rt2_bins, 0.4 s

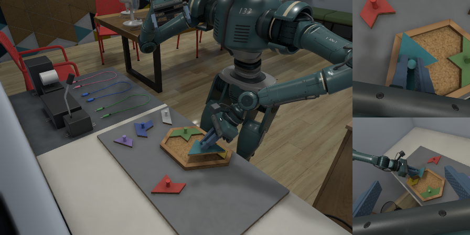R 355 -79 409, 44 80 -41, 81 -55 -20, 110. L 466 213 88, 52 -35 -78, -56 -83 0, 13. Base. Camera 953 653 653, -52 -63 -57, -76 65 -2

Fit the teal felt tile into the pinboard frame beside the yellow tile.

0 128 128 128 128 128 128 0 128 128 106 129 128 129 255 128 128 128
